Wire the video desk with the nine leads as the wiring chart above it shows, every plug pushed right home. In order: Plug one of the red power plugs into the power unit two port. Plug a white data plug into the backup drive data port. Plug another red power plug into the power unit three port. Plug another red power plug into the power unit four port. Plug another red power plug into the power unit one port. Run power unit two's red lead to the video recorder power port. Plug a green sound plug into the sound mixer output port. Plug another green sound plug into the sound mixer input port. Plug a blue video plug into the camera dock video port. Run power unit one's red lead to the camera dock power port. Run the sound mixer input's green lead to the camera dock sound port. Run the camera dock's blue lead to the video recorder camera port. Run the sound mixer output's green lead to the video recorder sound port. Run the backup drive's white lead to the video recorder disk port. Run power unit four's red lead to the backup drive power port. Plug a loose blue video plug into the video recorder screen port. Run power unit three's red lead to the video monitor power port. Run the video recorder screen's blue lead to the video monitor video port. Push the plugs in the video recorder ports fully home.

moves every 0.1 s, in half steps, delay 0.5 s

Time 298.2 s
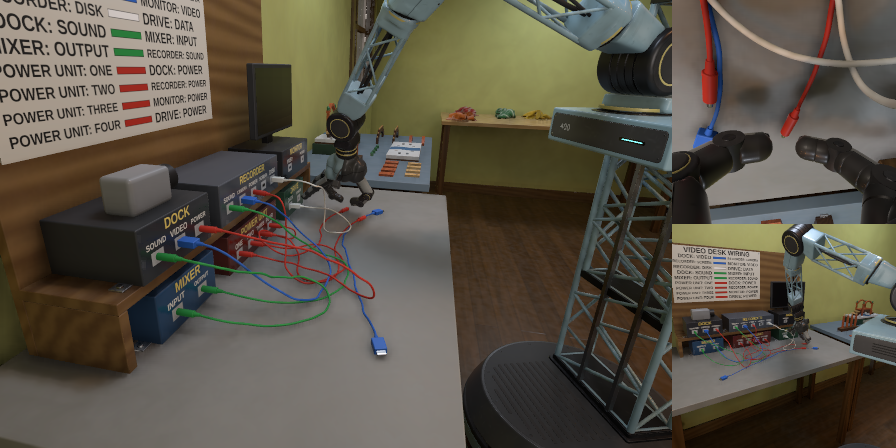C521 R512598556505591540407490535020t500477658i530625657m500521660r470625656e558447469

R493486500501530498500
R492490502501532498500
R490496501500532500500
R491504504500530500500
R494514503500528500500
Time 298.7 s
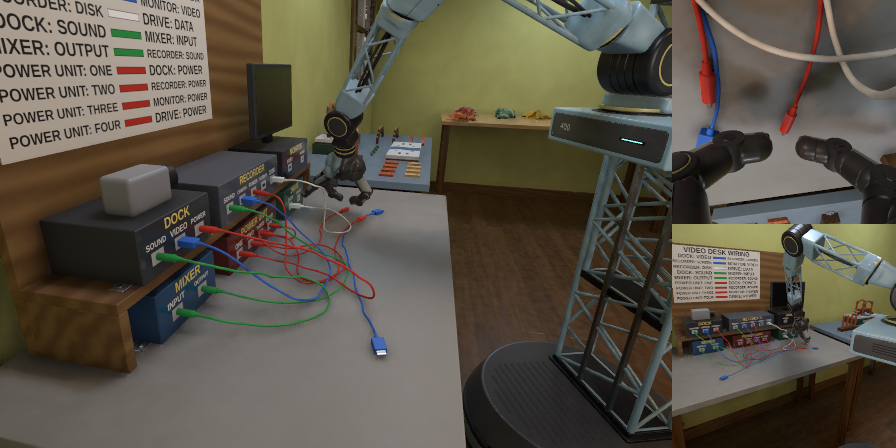C521 R512596556508592539410489543020t500477658i530625657m500521660r470625656e558449467

R495528501500518500500
R497542501500510500500
R500546500
R500542500
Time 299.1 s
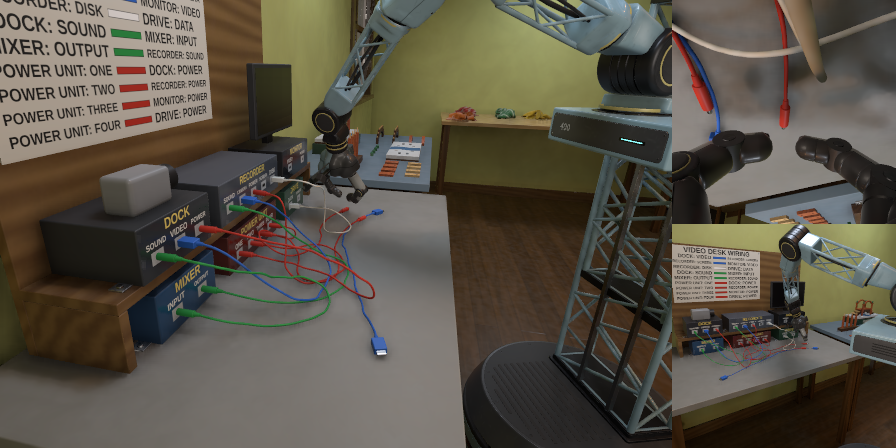C521 R510594556516591537421489560020t500477658i530625657m500521660r470625656e556453466

R500526500
R500514500t500502500m500498500
R500510500t500504501m500495500
hold
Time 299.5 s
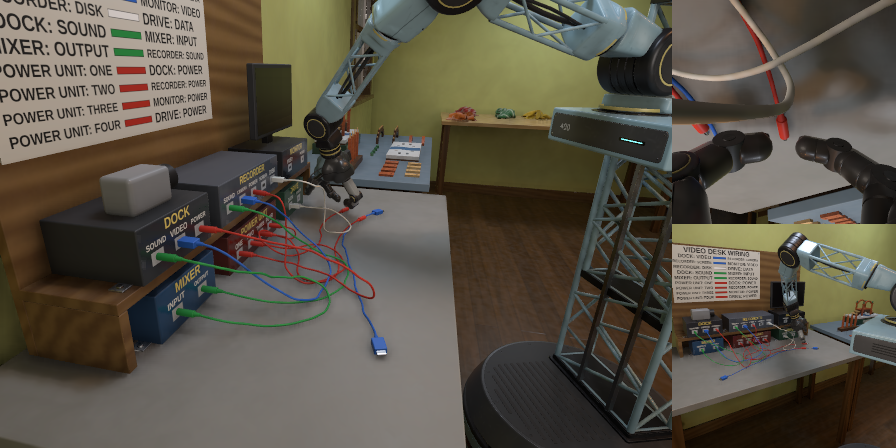C521 R509599556522591535431489571020t500477658i530625657m500521660r470625656e553461467

R497510501m500495500
Rt500502502m500495500
Rm500495500
Rt500502502m500501500
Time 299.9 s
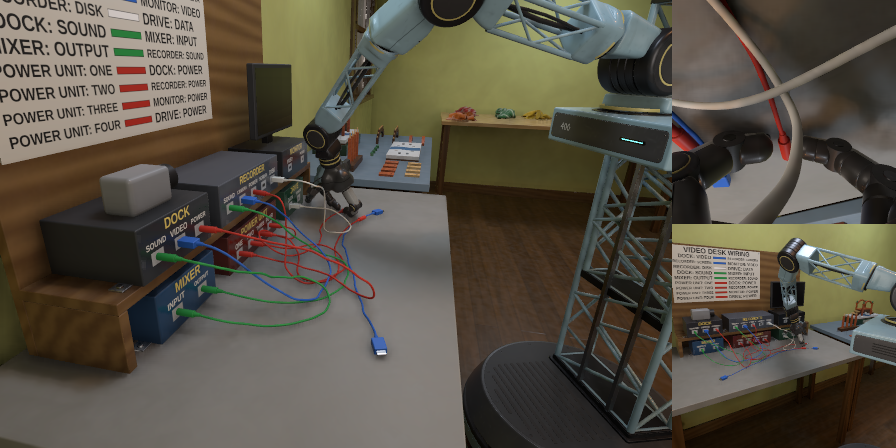C521 R509605556522591534431490572019t500478657i530625657m500520660r470625656e552465468

Rt500502502m500502500
Rt500500501i500499501m500495497r500498501
Ri500497503r500496504
Ri500495504r500495504
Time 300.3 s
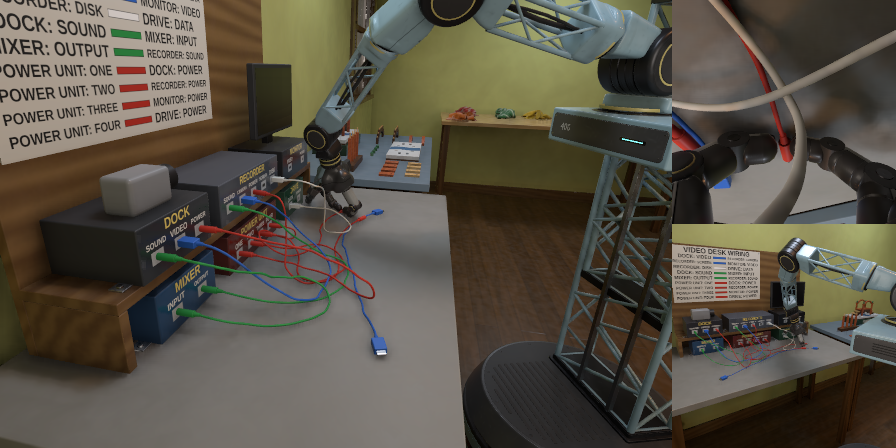C521 R509605556522591534431490572008t500482656i530625657m500514660r470625656e552464468

Rt500500501i500494505m500494498r500495505
Rt500501501i500495504r500495504
Rt500502500i500496503m500493497r500496503
Rt500503500i500496503m500492496r500499500
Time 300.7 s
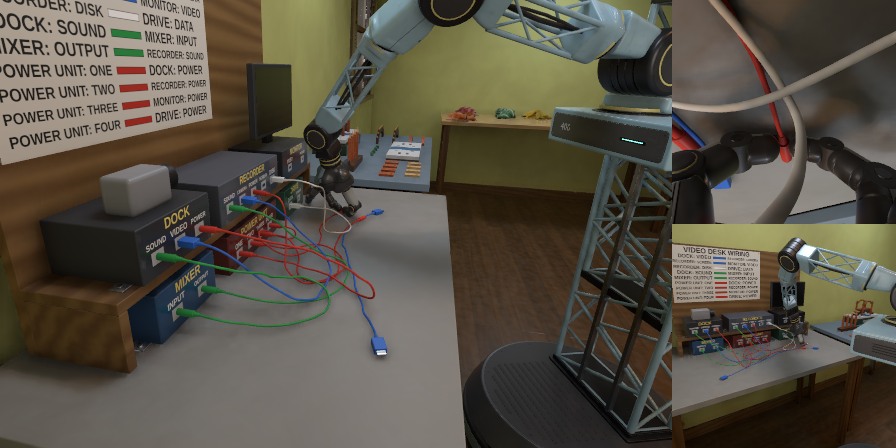C521 R509605556522591534431490572006t500484656i530624657m500513660r470624657e552465468

hold
Rt500504499i500496503m500491495r500505496
hold
Rt500505499i500495504m500489495
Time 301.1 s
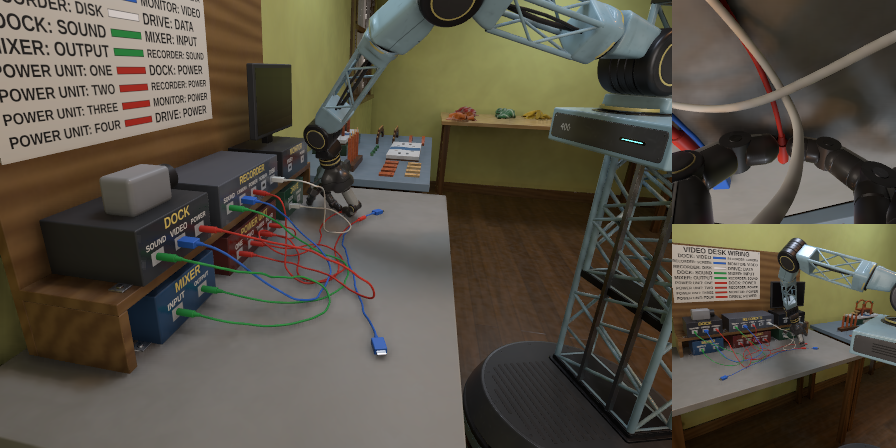C521 R509605556522591534431490572006t500483655i530619662m500512660r470618663e552465468

R499500502
R501492503t500506499i500494504m500488494r500503498
R503482502t500508497m500487493
R505470499t500509496i500496503m500486492r500502498
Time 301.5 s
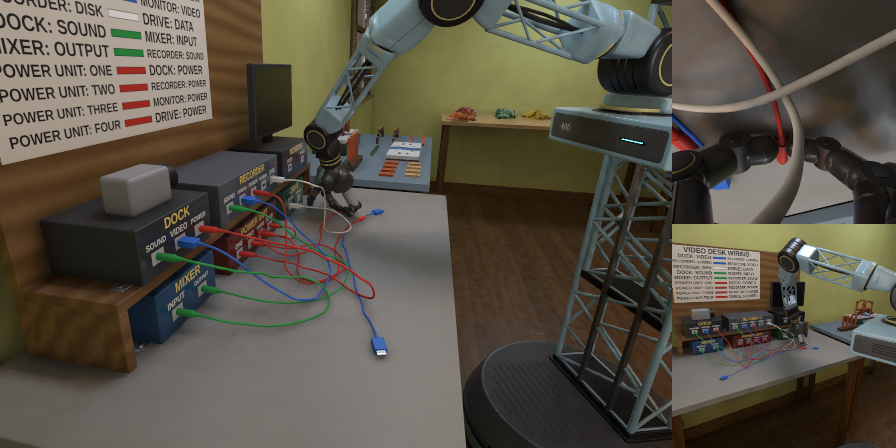C521 R509605556521591534431489572005t500483655i530617663m500512660r470614666e552464468

R508458498t500510495i500495503m500485491r500499501
R508452498i500492505r500495503
R505466499i500492505m500485491r500492506
R503488499i500492505r500492505
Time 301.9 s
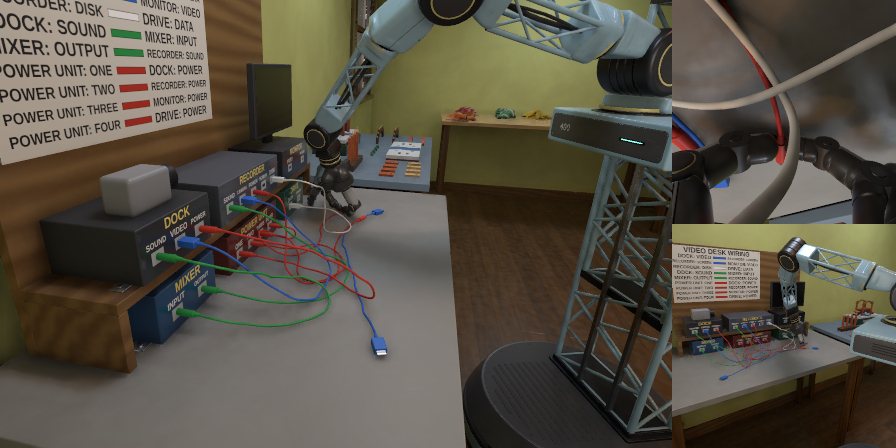C521 R509604556521591535431489572004t500483657i530613666m500511660r470615665e552464468

Ri500493504r500493504
hold
Rr500495503
Ri500498501m500486492r500494503
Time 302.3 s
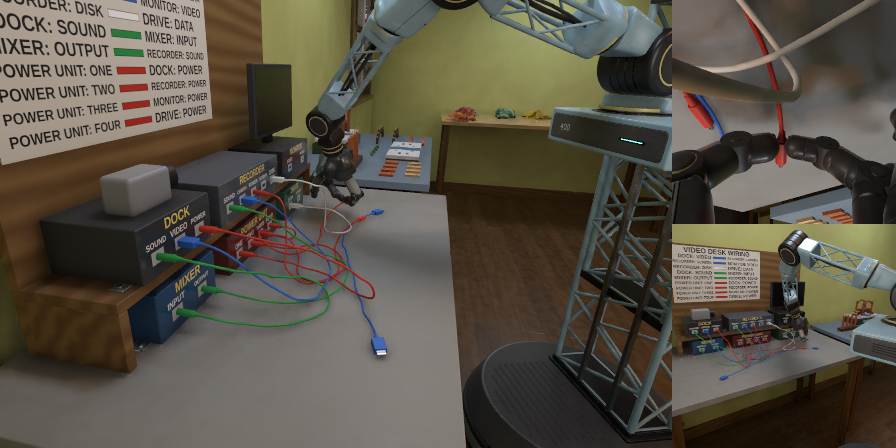C521 R511595556521591534431489572004t500483658i530605671m500511660r470612668e555456467

hold
R500492500
R500474500500496500500i500499500r500496502
R510456499500490500500
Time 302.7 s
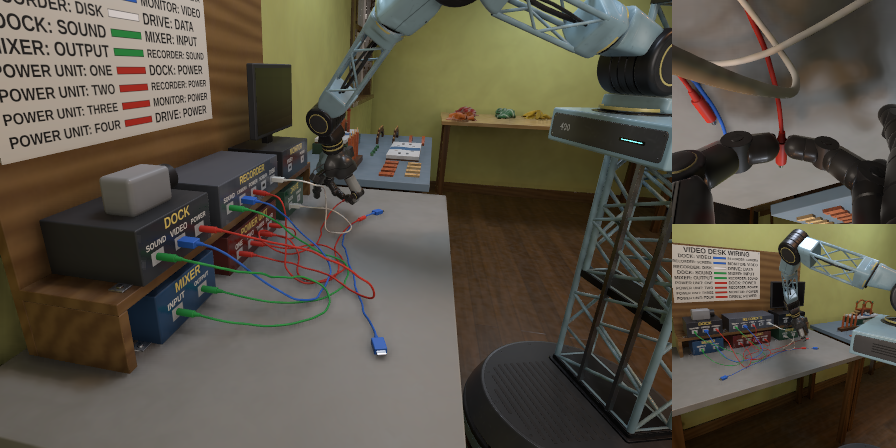C521 R511595556522591535431489572004t500483658i530598675m500511660r470605672e555456466

R530448496499478502500
R543454493499468502500i500498501r500498501e538426482
R543472493502464501500t500511493m500483490e535436488
R536492493502462501500t500513492m500480488r500499500e527448501
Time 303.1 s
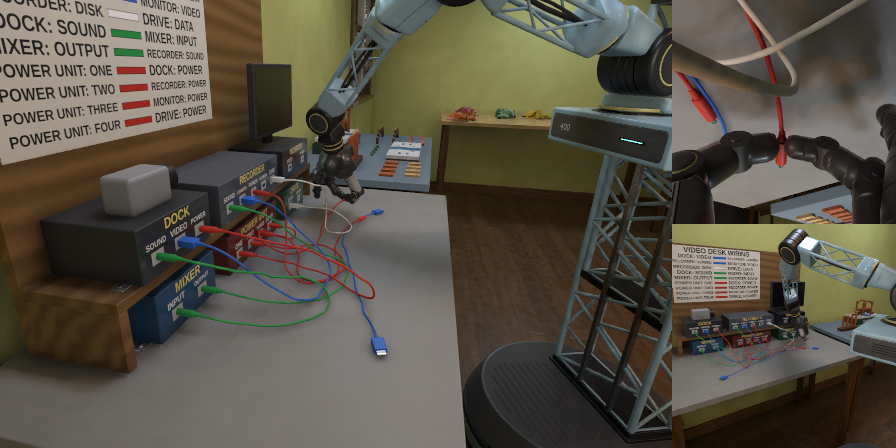C521 R511594556522591535431489571004t500483658i530597676m500511660r470599675e555456466

R524500498499462502500t500515490m500477485e521456516
R513502501499464502500t500517489m500475483e516462525
R502502501499464502500t500518488i500500499m500474481
R496502502501462503500t500519487i500501499m500472480r500501499
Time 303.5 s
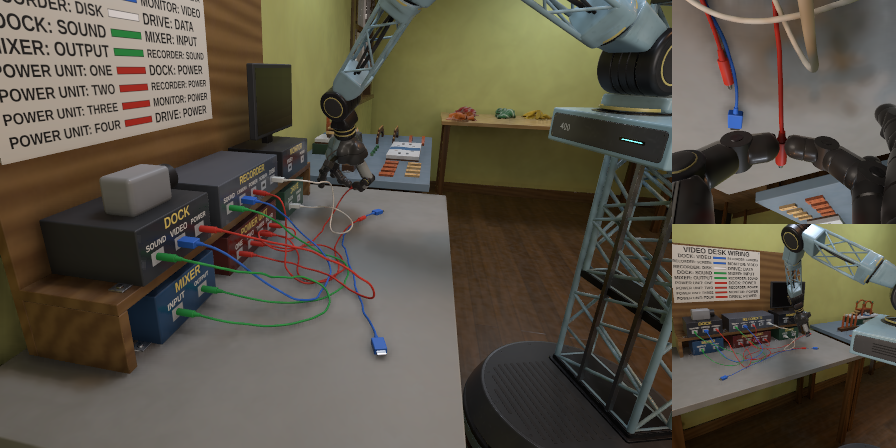C521 R518584555513592538417488555004t500483658i530595676m500511660r470596676e562440464

R493500505501462503500i500502499m500471480
R488498505499462502500t500520486m500471479
R483498506498464503500
R483498506498464503500i500499500m500469477
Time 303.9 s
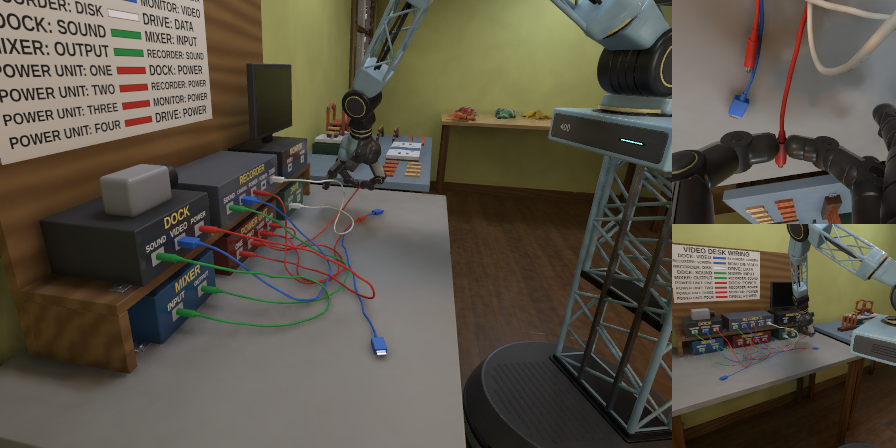C521 R521584554502592540407488534004t500484658i530594677m500511661r470595676e566433467

R483498506497462501500
R481498505497462501500
R479498509496462502500r500499501
R477496508498462503500
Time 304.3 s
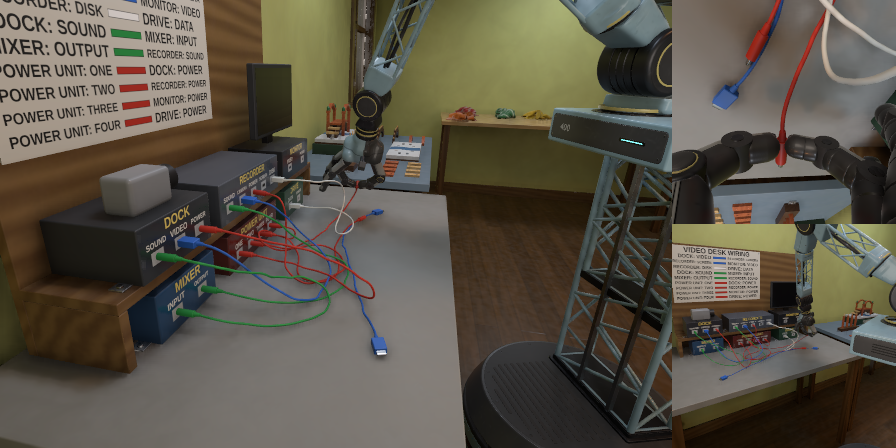C521 R518584556488592538401486503004t500484658i530596676m500511662r470596675e568425479

R477494508498462503500
R475496507496462502500
R476494509496464502500
R475494511496464502500
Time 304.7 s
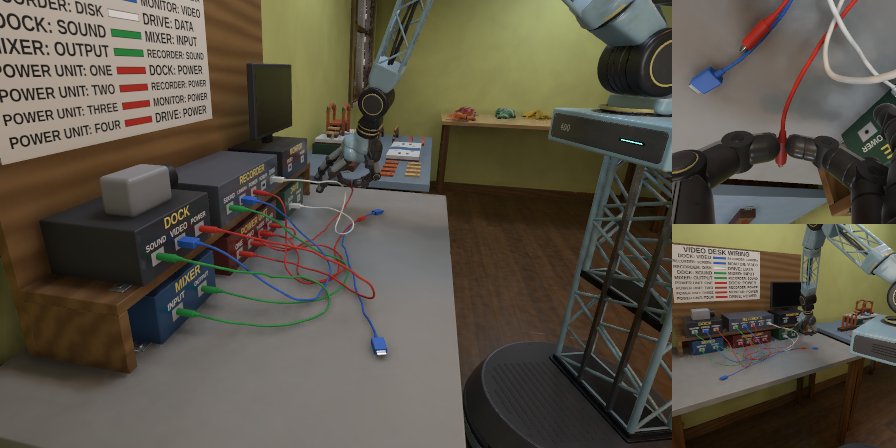C521 R514584557478592532404486476004t500484658i530595676m500511662r470596675e570420494

R474496508497462501500
R473496510496462500500
R473494510495462501500
R475492511496462502500
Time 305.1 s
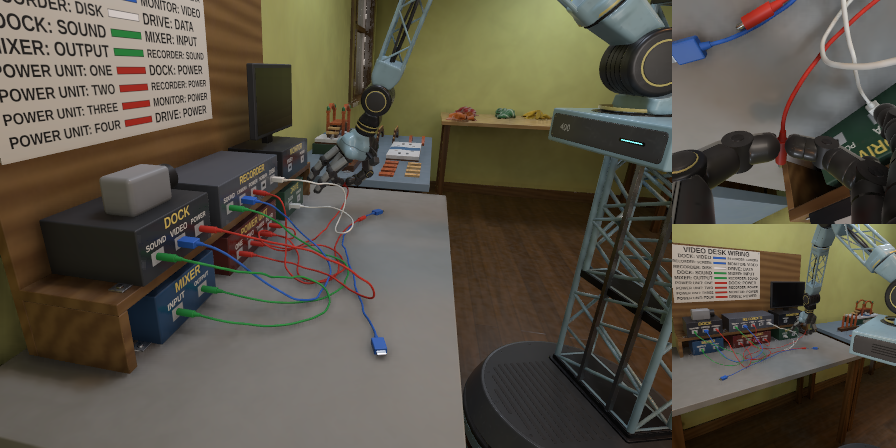C521 R508584558469592524415484451004t500484658i530595676m500511662r470595676e574417512

R473490510496462502500
R471490511496462500500
R471490514496462500500e542528612
R473490515496462500500
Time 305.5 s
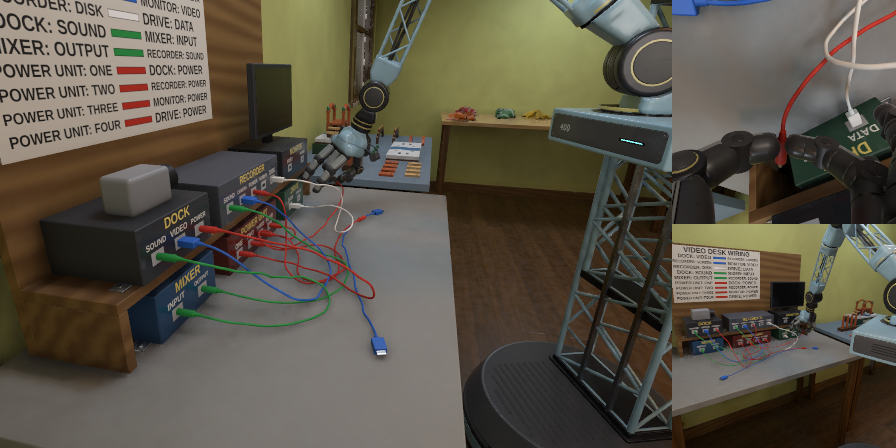C521 R503583559464592513432483429004t500484658i530595676m500511662r470595676e579417532

R472490512496462500500
R472496516496462500500
R475514516496464500500
R480540511496468500500
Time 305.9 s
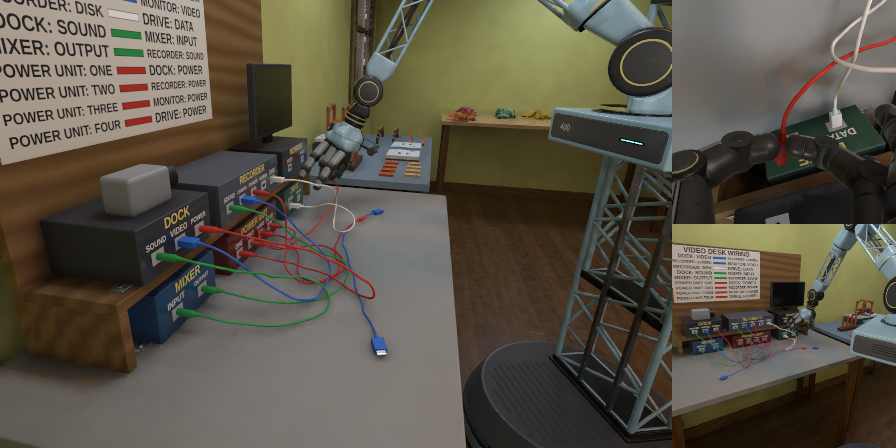C521 R497581561462592501454482413004t500484658i530595676m500511662r470595676e587420553

R487572506497478501500
R494588503499488502500
R497578501499494502500
R497552501t500520487i500500501m500467474
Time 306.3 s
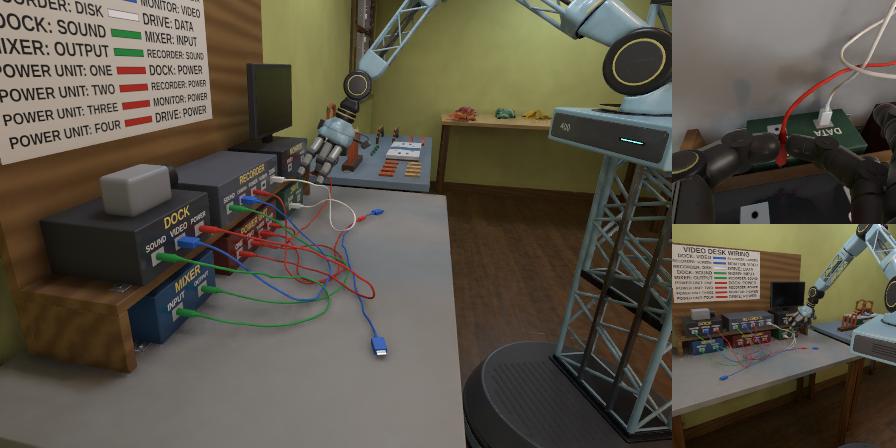C521 R492580563464593490476481405004t500484658i530595676m500511662r470595676e593427568

R500524500
R501508498t500518489i500498501m500470478r500498501
Rt500515491i500495502m500475483r500496502
Ri500497501m500475482r500497501
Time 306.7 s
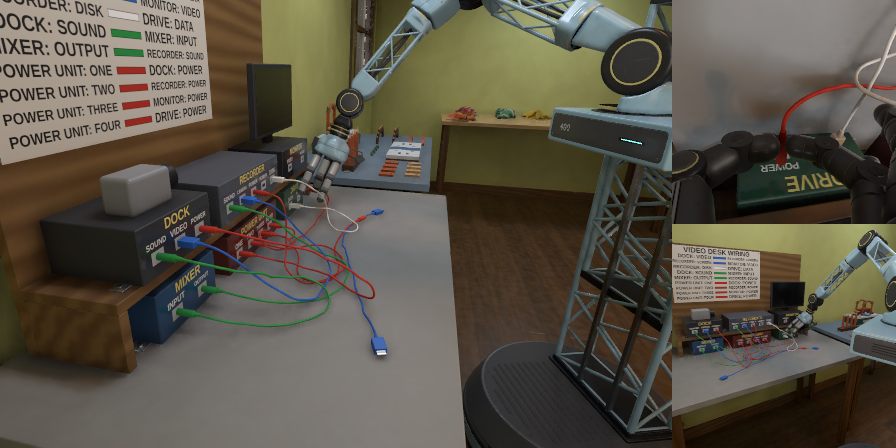C521 R489595564466593483491479403004t500484658i530595676m500511662r470595676e592444580

Rt500518489i500499500m500472480r500500499
Rt500519488i500501499m500471478r500502499
Rt500515491i500499500m500475483r500501500
Rt500512493i500498501m500480487r500498501
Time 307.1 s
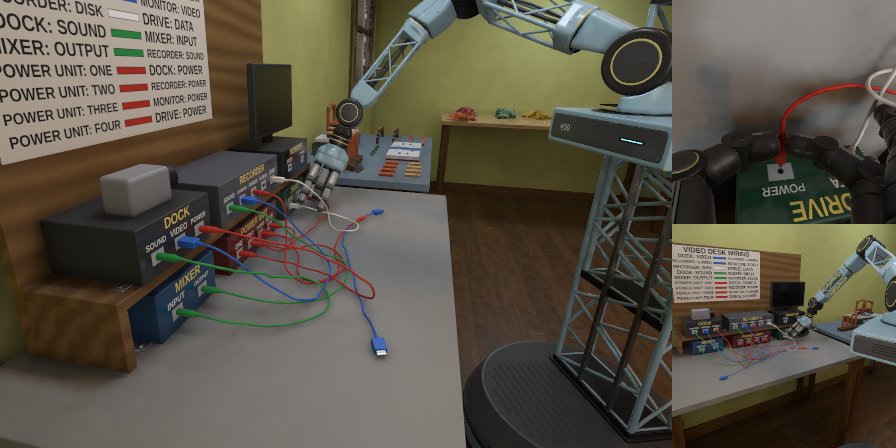C521 R489599564465592483491479403003t500484659i530594677m500511662r470593677e590449581

Ri500499501r500499501
Rt500511493i500501500m500481488
Rr500502499
hold
R493500500
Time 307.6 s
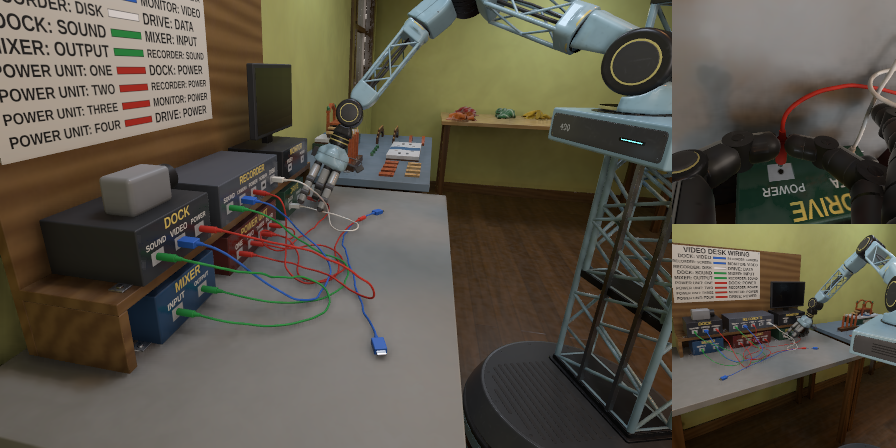C521 R489599564465592483491479403003t500484659i530593677m500511662r470593677e590449581

R479502500500498500500
R472504500
R477504501
R485500503
R487498502t500512492i500501499m500480487r500501500
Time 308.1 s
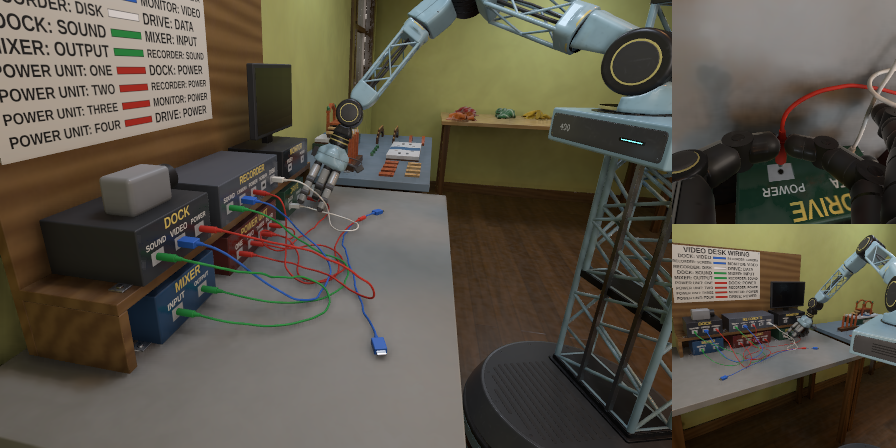C521 R489599564465592483491479403003t500484659i530593677m500511662r470593677e590449581

R486496501t500514491m500477485
R485492498t500516490m500474482
R487490499t500518488m500472479
R489492499t500520487m500469477
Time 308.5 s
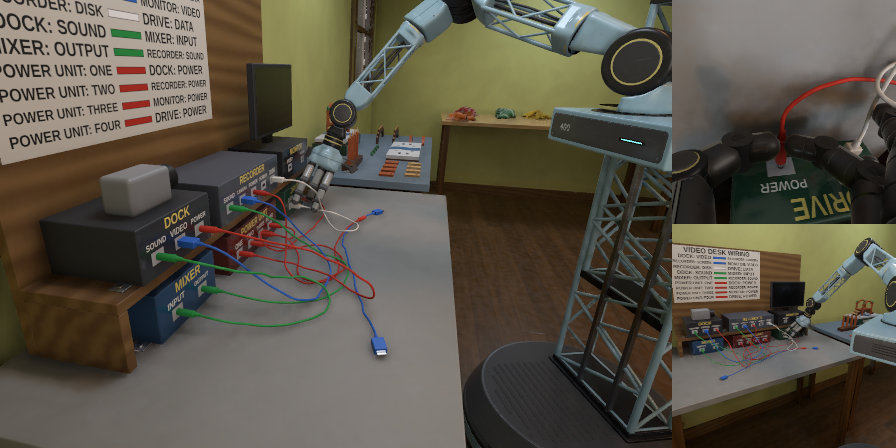C521 R484600565466592483492479403003t500484659i530593677m500511662r470594677e588453581

Rt500522485m500467474
hold
Rm500473480
hold
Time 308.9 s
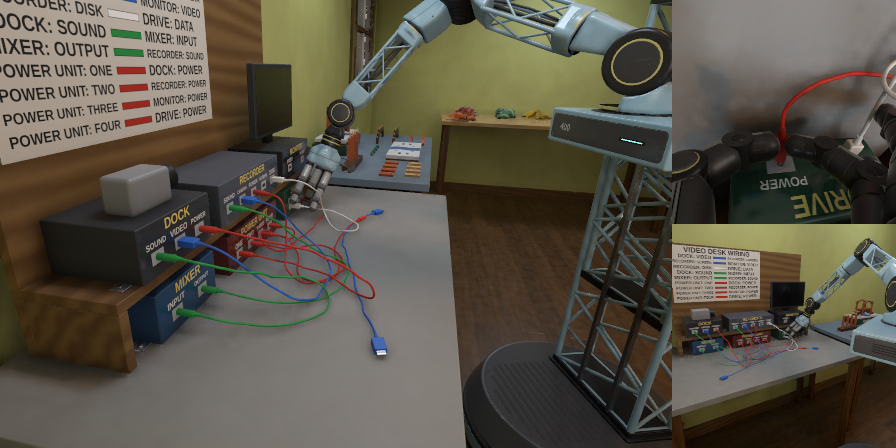C521 R483600565466592483492479403003t500484659i530595676m500510662r470595677e587453581

hold
R498500499
R510496499
R513494498
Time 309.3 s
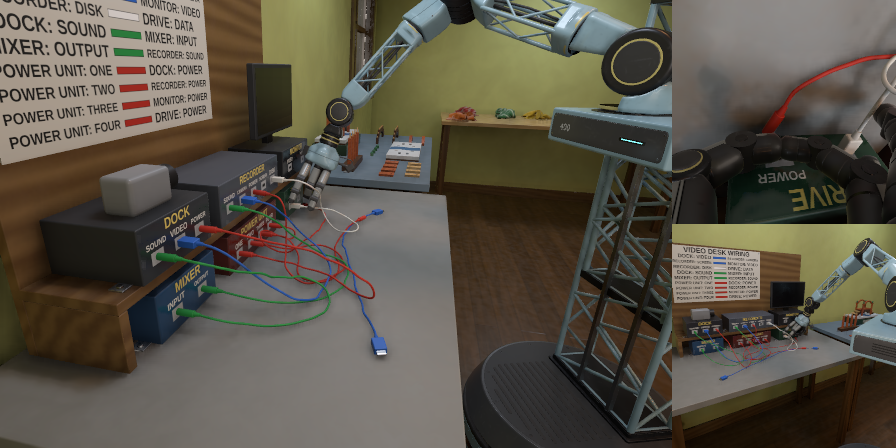C521 R482599565466592483492479403000t500488657i530594676m500504658r470594677e587453581

R509496500
hold
R500500500
R501488498
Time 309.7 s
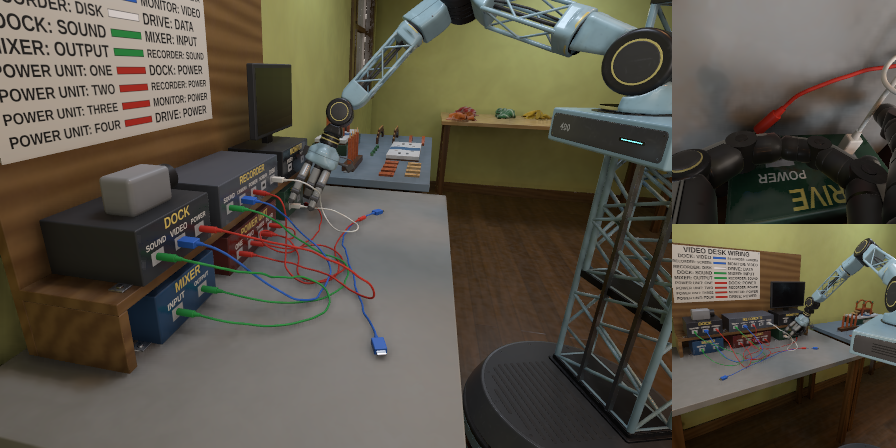C521 R482599564466592482492479403000t500488657i530594676m500504658r470594677e587453581

R504472498
R513448498502506501500t500514490i500505498m500479484r500505497
R525426496503514499500t500502497i500517491m500497495r500516491
R548424493504524498500t500490501i500527483m500515501r500517491e525398452
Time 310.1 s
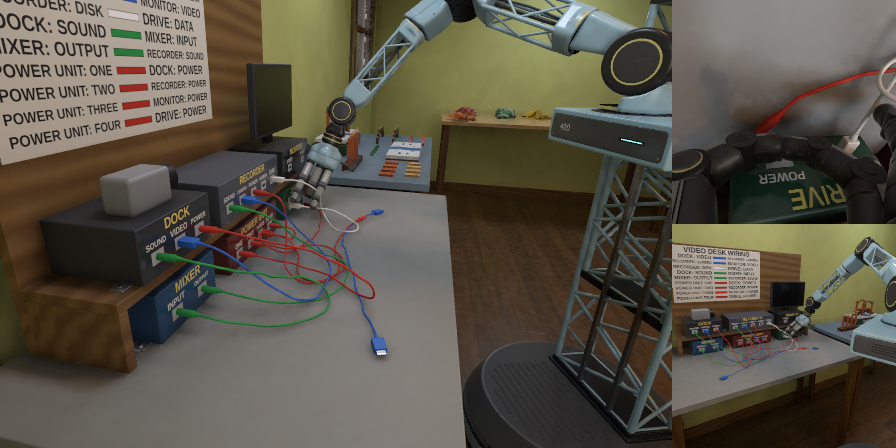C521 R483598565465592483492479403000t500488657i530594676m500504658r470594677e588452581

R569438491505532496500t500486502i500520487m500520502r500521487e527394441
R583456492505536496500t500488502i500514489m500517503r500515488e517396422
R584466490507536495500t500494500r500510492e504402401
R580476488507536495500i500504497m500502500r500506494e490418388
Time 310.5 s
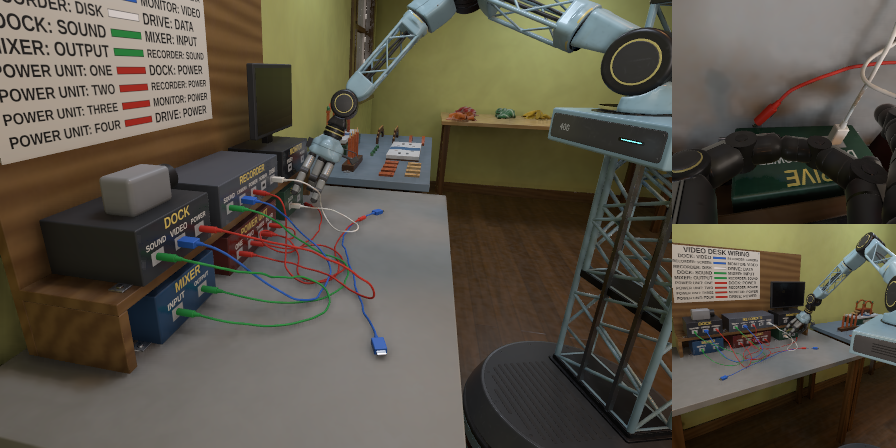C521 R485591564464592485489479403000t500487657i530597675m500504658r470597675e590446579

R575484490506536494500
R564492493504536493500m500499500
R552496493505534491500
R539502492505534491500r500503497e469482402
